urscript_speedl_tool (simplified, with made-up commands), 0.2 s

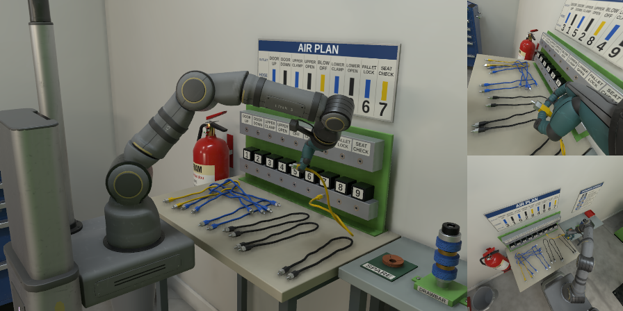R 165 357 1081, -36 93 6, 18 1 98, 0, tips 16 29 90, 15 48 92, 5 37 52. Base. Camera 1426, 0 28 96, 100 0 0

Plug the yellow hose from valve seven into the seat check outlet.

speedl(in_tool([-0.056, 0.061, -0.028, -0.48, 0.01, 1.29]), a=5)
rq_move(255)
set_thumb([0.000, 0.000, 0.000])
set_index([0.000, 0.000, 0.000])
set_middle([0.000, 0.000, 0.000])
set_base([0.000, 0.000, 0.00])
